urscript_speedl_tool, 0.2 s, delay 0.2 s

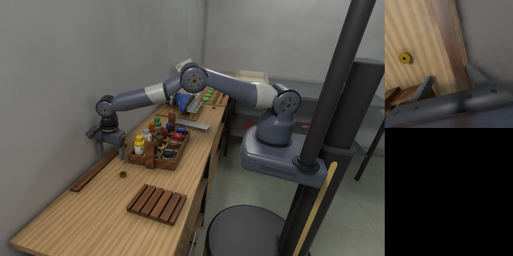R -316 524 753, -6 100 2, -97 -7 25, 84. Base. Camera 564, 2 45 89, 100 -5 0

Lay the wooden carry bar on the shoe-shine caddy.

speedl(in_tool([0.000, 0.001, 0.006, 0.00, 0.00, 0.00]), a=5)
rq_move(60)
set_base([0.000, 0.000, 0.00])
